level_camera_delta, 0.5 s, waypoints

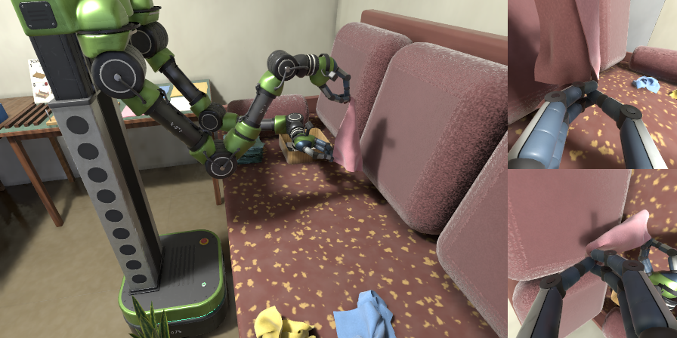R 270 343 928, 69 72 10, -68 68 -28, 0, tips 0 -5 145, 12 7 147, -12 2 147. L 241 564 921, 68 14 -72, -72 0 -69, 0, tips 0 0 143, 12 -1 146, -12 1 146. Base. Camera 1454, -3 55 84, 100 5 0

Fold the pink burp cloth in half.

R500500500t500525485i500478489m500480489 L499499501500500500501t500478485i500519490m500519489 B500500500
